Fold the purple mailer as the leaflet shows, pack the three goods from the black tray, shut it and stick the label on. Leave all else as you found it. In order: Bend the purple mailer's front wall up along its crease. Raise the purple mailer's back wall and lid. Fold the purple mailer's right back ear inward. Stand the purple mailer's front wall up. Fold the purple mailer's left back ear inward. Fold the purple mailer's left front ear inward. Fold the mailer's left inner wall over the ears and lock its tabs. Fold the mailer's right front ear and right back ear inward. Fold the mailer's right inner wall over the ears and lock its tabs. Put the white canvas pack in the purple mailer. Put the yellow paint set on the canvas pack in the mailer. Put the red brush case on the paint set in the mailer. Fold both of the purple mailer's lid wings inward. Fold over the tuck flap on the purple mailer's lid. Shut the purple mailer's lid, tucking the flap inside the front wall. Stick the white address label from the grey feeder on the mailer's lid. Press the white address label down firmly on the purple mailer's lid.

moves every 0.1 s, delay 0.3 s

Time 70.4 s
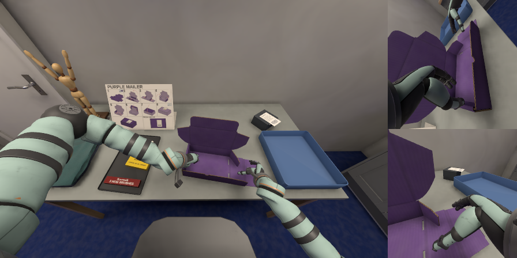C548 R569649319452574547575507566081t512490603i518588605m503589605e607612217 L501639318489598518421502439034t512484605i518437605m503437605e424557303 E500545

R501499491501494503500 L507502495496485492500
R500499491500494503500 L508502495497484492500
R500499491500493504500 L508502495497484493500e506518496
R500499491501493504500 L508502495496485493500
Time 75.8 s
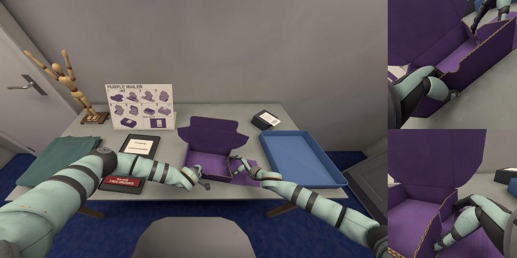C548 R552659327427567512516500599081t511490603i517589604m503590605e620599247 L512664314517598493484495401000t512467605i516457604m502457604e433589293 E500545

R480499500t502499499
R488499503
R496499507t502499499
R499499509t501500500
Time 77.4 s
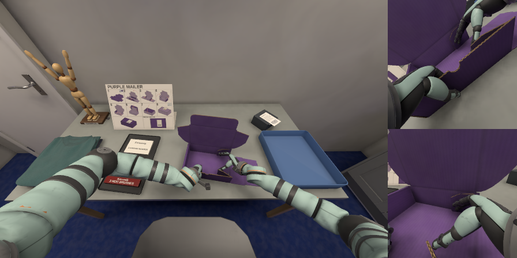C548 R541659333426567512516500599081t513491603i518589604m504588606e614603252 L513664314517598493484495401000t512466605i516457604m503457604e434589293 E500545

R536489476500506501500t500504500i500489500m500489500e520485467
R525487468499512502500t500503500i500496500m500495500
R516484462498516503500t500502500i500496500m500496500
R511482458498517503500t501510500i500495500m500497500
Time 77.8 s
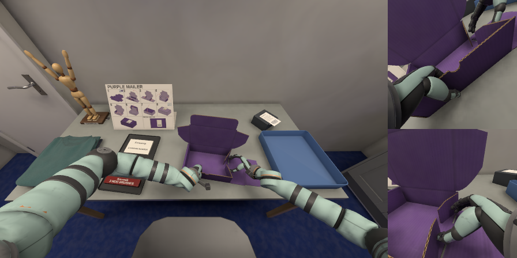C548 R558656326427567516522500598054t512508604i518574606m504574605e624596240 L512664314517598493484495401000t513466605i516457604m505457604e433589293 E500545

R508485458498517503500t500501500i500499500m500499500
R506490460498518503500i500500499m500499500
R502498463498518503500i500501500
R497508469499518502500e450514448
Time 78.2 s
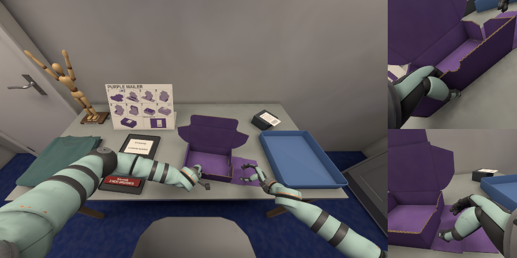C548 R565649310430565531544504590043t513513604i518568606m504569605e621599212 L512664314517598493484495401000t513466605i517457604m505457604e433589293 E500545

R494516476499517502500e445515460 L500501499498500500500
R493521484499514502500e449513473 L500494500496500501500e503491506
R494523492500509501500 L500487502493500501500
R497524500 L500481504489500502500
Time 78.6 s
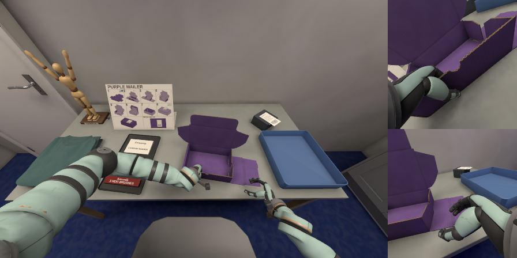C548 R566650295438563547566509575046t513510604i518569605m504568605e601604189 L512664314517598492484495401000t513466605i517457604m506457604e434588294 E500545

R499520504 L501479505486500502500
R500509503 L502479507486499502500
R500501504 L502480508486500503500
R499498512 L501480508485500502500
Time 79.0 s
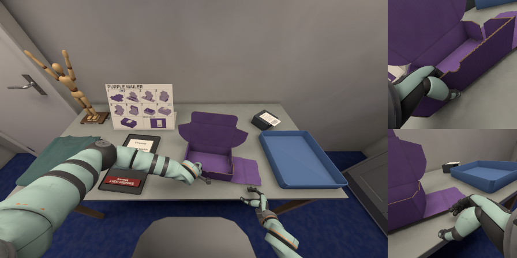C548 R565662293443562553574510567046t513510604i518569606m504568605e589609186 L513658315514596476484479404000t513466605i517457604m506457604e435580298 E500545

R498499518 L501483507488500501500
R497499520 L500491503
R498499520
R498498520e506508520 Lm498511495
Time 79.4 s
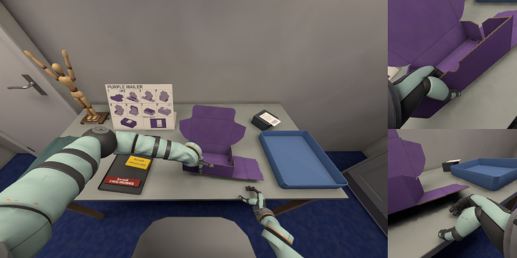C548 R565662297443562553574510567046t513510604i518569606m504568605e590611191 L513651317511590459485460409000t513466605i517457605m506457604e437572302 E500545

R498498515
R499498507
hold
Lt503470484m497511494
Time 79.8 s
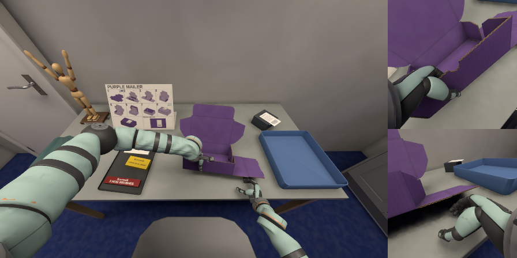C548 R564662306443562553574510567046t513510604i518569606m504568605e591615199 L513649318511589456485458410000t514466605i517457604m507457605e437571302 E500545

hold
hold
hold
hold
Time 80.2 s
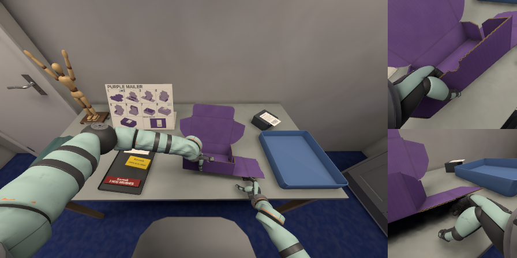C548 R564662307443563553574510567046t513510604i518569606m504568605e591615199 L513649318511589457485458410000t513466605i517457604m505457605e437571302 E500545

hold
L498507495506499499500
R499498499 L497515491512499498500
R498493499501495497500 L497517490514500498500
R497488500502490494500 L497517491514500498500e497518491
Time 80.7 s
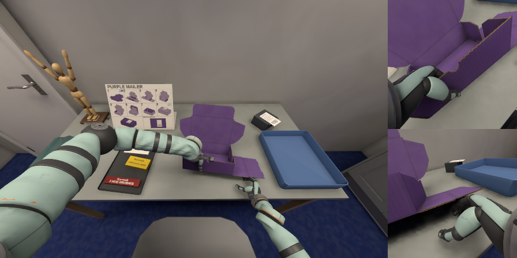C548 R564662307443563553574510567046t513510604i518569606m504568605e591615199 L513650318511590458485460410000t513466605i516457604m504457605e436572302 E500545

R497486501503488492500 L498516493513500498500e498519491
R497486502503487491500 L499516494511500498500e498520489
R497485502503485491500 L499516494510500498500e499520489
R498484502503485491500 L499514494509500498500
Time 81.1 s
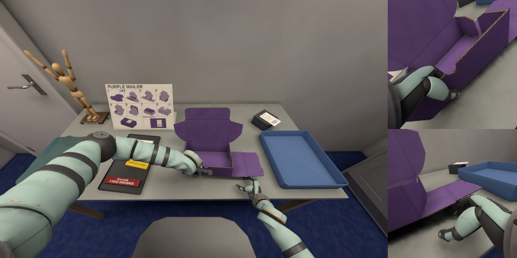C548 R563660307442565549567504574046t513510604i517568606m504568605e599612201 L512658315514597478485480403000t513466605i516456605m504457605e435581298 E500545

R498485503503485490500 L499514495505500499500
R498484504503485490500i501501499 L498511497
R498484504504485490500 L498508498m500508497
R498486504504485490500i502501500m500501500
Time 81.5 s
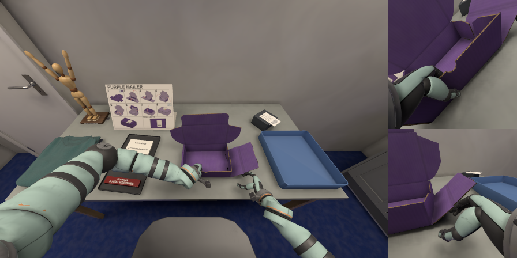C548 R562653308442572538546491588046t513510604i517568606m504568605e611606209 L512665314517598493484495401000t514466605i516456605m504458603e434588294 E500545

R497486506504485490500
R496486506505485490500t500499500i501502500
R495487506505486490500
R494487507505486490500t500498500i500503500m500502500
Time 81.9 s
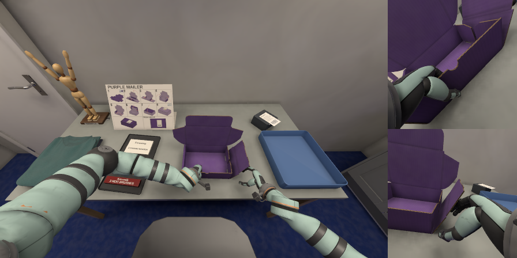C548 R561648310446578531526481595046t513510604i518569605m504569605e622599219 L512665314517598493484496401000t513466605i516456605m503458603e434588294 E500545

R492488508506486490500t500498500i500503500
R491489508507487490500t500498500i500504500m500503500
R489491509508488489500t500497500i500505500m500503500
R488495510508488489500
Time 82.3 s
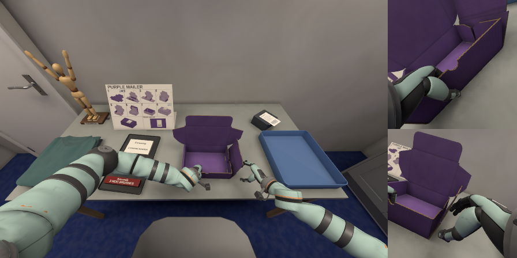C548 R560643313452584526501470596049t512509604i518571605m504570605e628592229 L512665314517598493484496401000t513466605i516456605m503458603e434588294 E500545

R488499510508487491500t500495500i501506500m500504500
R488503510508487491500t500497500m500502500
R488506510509488491500t500496500i501507500m500504500
R489508511509488491500
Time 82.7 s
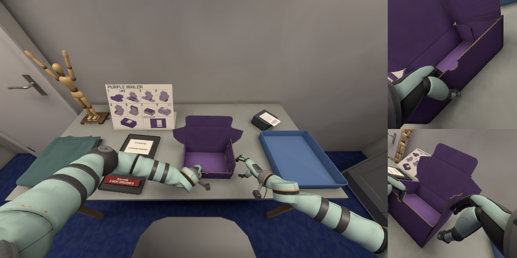C548 R555641317461587529478460589055t512506604i518574605m504573605e629590237 L512665314517598493484496401000t513466605i516456605m503458603e434588294 E500545

R491510511510489490500t501497500i501506500m500503500
R493512510509489490500t501499500i500502500m500501500
R494513510505491490500m500499500
R496513511501493490500t500503500i500498500m500497500
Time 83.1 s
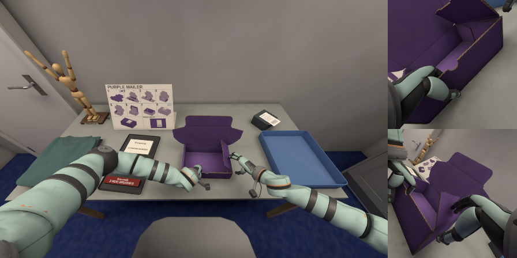C548 R551644322467588535456453576064t512502604i518580605m504577605e627592244 L512665314517598493484496401000t513466605i516456605m503458603e434588294 E500545

R497514510498494490500i500495500
R498513509497496491500i500494500
R500508506498498494500t500501500i500498500m500499500
Rt500505500i500498500m500498500
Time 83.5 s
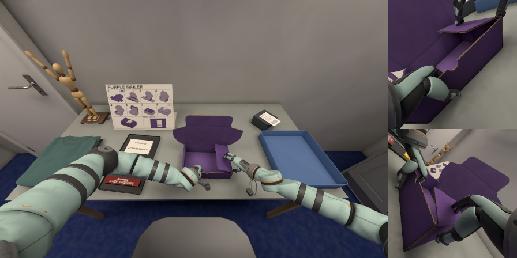C548 R549650326475589537439456566064t513502605i518581605m504577605e625590253 L513665314517598493484496401000t513466605i516456605m503458603e434588294 E500545

Rt499500500i500498500
Rt500499500m499497501
R499500501499499499500t500499500i500497500m499499501
R497502505500494495500t500505500i500497500m499498501
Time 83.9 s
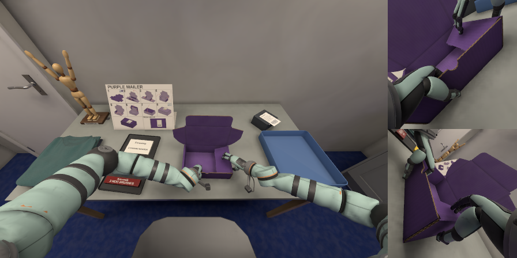C548 R550653328480591536434461565059t513506605i518577605m504577604e625589257 L513665314517598493484496401000t513466605i516456605m503458603e434588294 E500545

R495503509502489491500t500508500i500496500m500497500
R495503511503487489500
R495503511503487489500t500506500i500496500m500496500
R495504509503487488500
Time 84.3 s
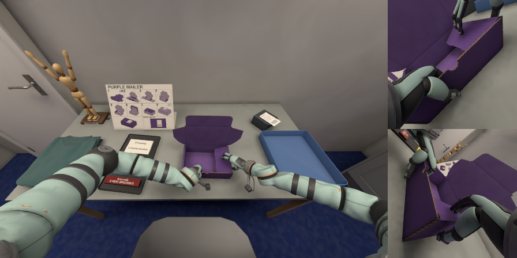C548 R549654329483592536428463559056t513507605i518573605m503577605e624585263 L513665314517598493484496401000t513466605i516456605m503458603e434588294 E500545

R496504507504488488500t501505499i500495500m500496500
R497504505505489488500t501506499m500496500
R498505503506490487500t501506499i500496500m500496500
R499505501506490487500t500506499i500496500m500497500e492488517
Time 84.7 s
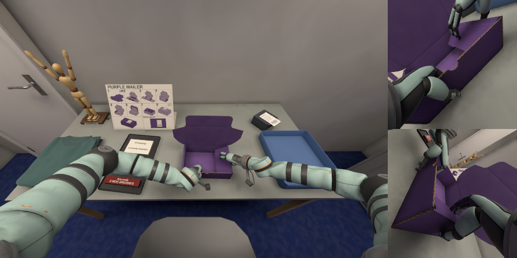C548 R547655333491592539413474541048t512511605i518571605m504573605e620578274 L513665314517598493484496401000t513466605i516456605m503458603e434588294 E500545

R500505500505490488500t500506500i500495500m500497500e492487517
R500504500504490489500i500495500
R500504501503491489500t500504500i500495500m500498500
R501504501503491488500t500505500i500495500m500497500
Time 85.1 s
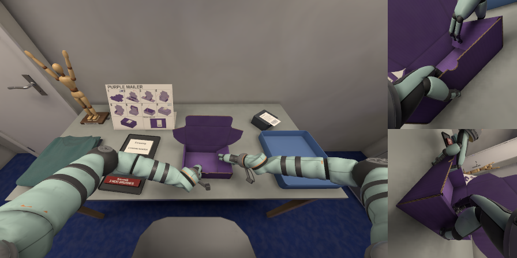C548 R548658335502588548403490523039t513516604i518567605m504568605e617573281 L513665314517598493484496401000t513466605i516456605m503458603e434588294 E500545

R502503501502491489500t500507499i500494500m500497500
R503502501501494493500t500507499i500494500m500496500
R504501501500497496500t500506499i500494500m500496500
R504500501t500506499i500493499m500496500
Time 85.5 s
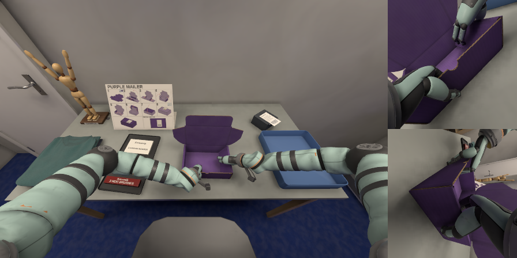C548 R549659335509584553400506508031t513520604i517563605m504565605e613568288 L513665314517598493484496401000t513466605i516456605m503458603e434588294 E500545

R504500502500499498500t500507498i500492498m500496499
Rt501508498i500490498m500496499
Ri500488498m500496499
Rt500507498
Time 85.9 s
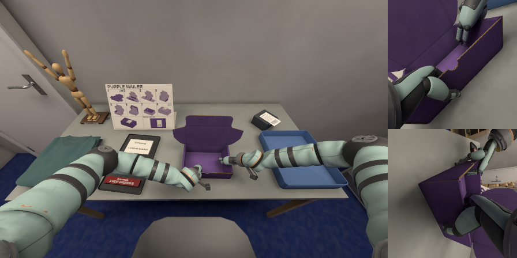C548 R550660336511584554401509505023t513526603i517562605m504561605e612566289 L513664314517598493484496401000t513466605i516456605m503458603e434588294 E500545

Rt500508498i500487498
Rt500509497i500487497m500496499
Rt500510497i499486497
R502500501500501500500t500511496i499485496
R502500501500501504500t500512496m500496499
R502500501501500508500t501513496i500484496m500495499
R502499501501500510500t501514495
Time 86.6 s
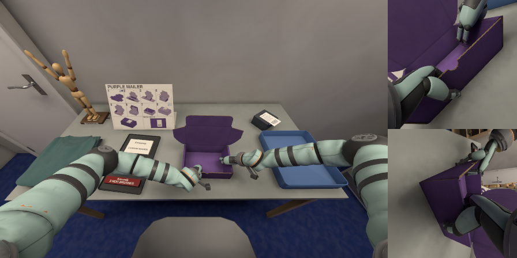C548 R551660336511584554401510504020t514527603i517561605m504559604e612566290 L513665314517598493484496401000t513466605i516456605m503458603e434588294 E500545

R503499501501501510500t502517494i500483495m500494498
R502499501501501510500t502518494i499482495m500493498
R502498501501500511500
R502498501501500512500t503519492i499481494m500491497
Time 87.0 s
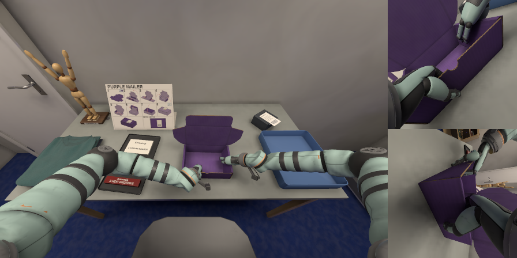C548 R551660336498584554400494505018t513529603i518560605m504559605e617573281 L513665314517598493484496401000t513466605i516456605m503458603e434588294 E500545

R502498501501500511500t503521491i499480494m500491497
R501498501502500510500
R501498501502501508500
Rt504521491m500492497
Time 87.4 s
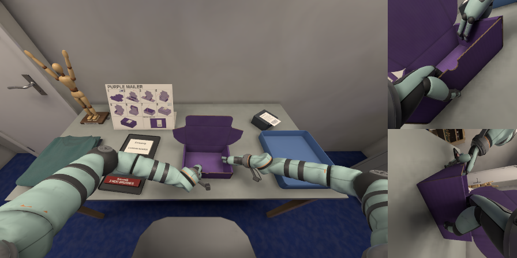C548 R551660336485583554402480504016t513530603i518558605m503558605e620583271 L513665314517598493484496401000t513466605i516456605m503458603e434588294 E500545

Rt504521491i499483494m500490497
R498498500500500501500
L498508498
Rt504521491i499487495m501492498
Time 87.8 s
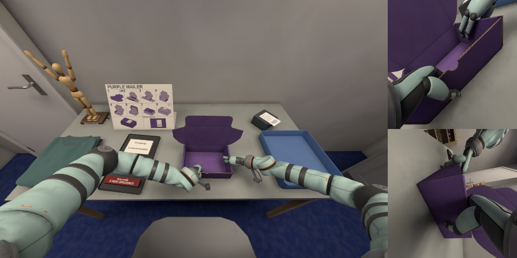C548 R551659336480581556404473505007t513533602i518551604m503554604e620588267 L512665314517598493484496401000t513466605i516456605m503458603e434588294 E500545

R497498500500500499500t503519492i499489496m501493498
R496500500499500493500t503516493i499491496m500494498
R495501500499500486500t503514494i499492497m500495498
R494501499499500483500t503513495i499493497m500496498
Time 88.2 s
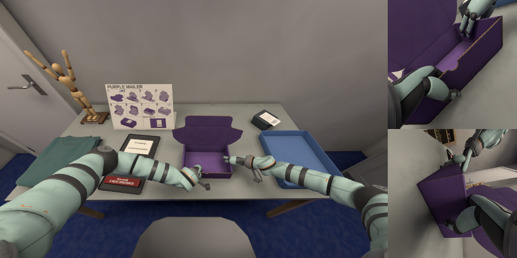C548 R551660336482581555403475505005t513533602i518549604m504552605e620587267 L512665314517598493484496401000t513466605i516456605m503458603e434588294 E500545

R496503500498500484500t503512496i500494498m500497499
R498505500498500490500i500495498m500498499
R498508500499500496500t503512495m500499499
R499510500
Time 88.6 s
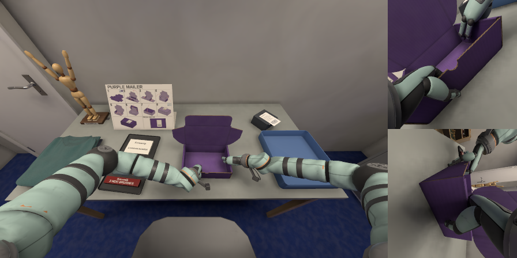C548 R551660336499584555400496505005t512532603i517549604m504551604e617574281 L512665314517598493484496401000t513466605i516456605m503458603e434588294 E500545

R499509499499500499500i500496499
R499508499
R499509500t503511496i500495498m500499500
R499509500
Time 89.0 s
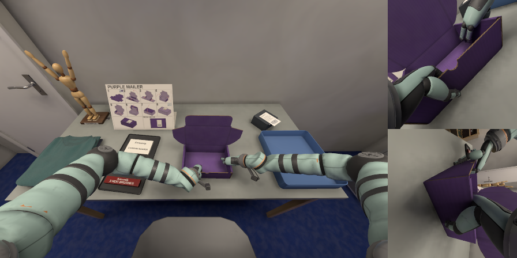C548 R551662337502584554400499505005t511532603i517549604m503551603e616574283 L513665314517598493484496401000t513466605i516456605m503458603e434588295 E500545

R499509500
R499510500
R499511500
hold
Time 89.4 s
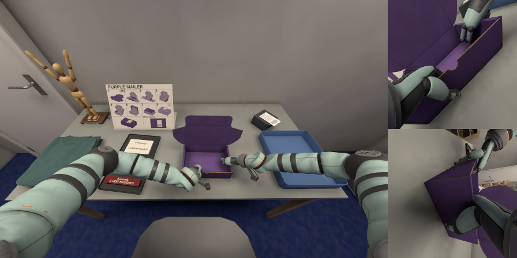C548 R551663337503585553400500506005t510532603i517549604m503551603e615574284 L513665314517598493484496401000t513466605i516456605m503458603e434588295 E500545

hold
Rt503508497i500496499
Rt501503499i500499500
Rt500499500i500501500m500501500
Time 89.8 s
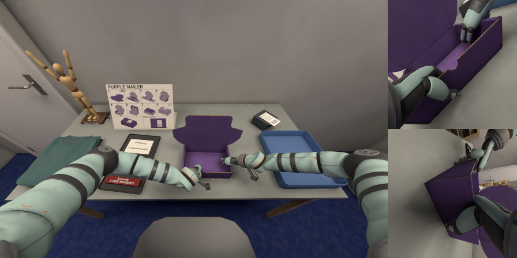C548 R551663337503585552400500506005t510532603i517549603m503550603e615574285 L513665314517598493484496401000t513466605i516456605m503458603e435588295 E500545

Ri500502500m500502500
Rt501499500i500503500m500503500
Rt501499500i500503500m500503500
Rt501494501i500506501m500506501
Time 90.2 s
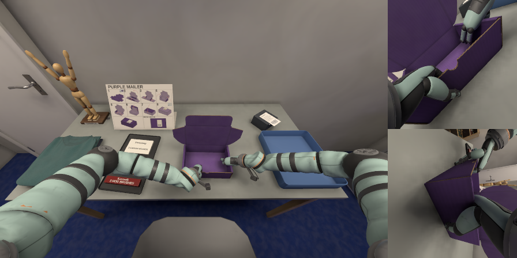C548 R551664336503586552400500506009t509529603i517549604m503551603e615573285 L513665314517598493484496401000t513466605i516456605m503458603e435588295 E500545

R501508501504499500500t502488501i500509501m500508501
Rt503488501i500509501m500507501
Rt502493501m500505501
hold
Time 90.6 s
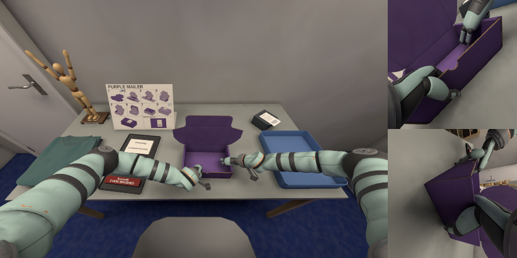C548 R551664336503586552400500506021t510523604i517556604m503557604e615573285 L513665314517598493484496401000t513466605i516456605m503458603e435588295 E500545

Ri500502501
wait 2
Lt502477489i500512494m501506498
R502505501 L498506499500497501500t501492497i500504498m500502499
R502503501 L498504499501494501500t500501500i501500500m500499500
R501500501 L499502499501493500500t500501500i501499500
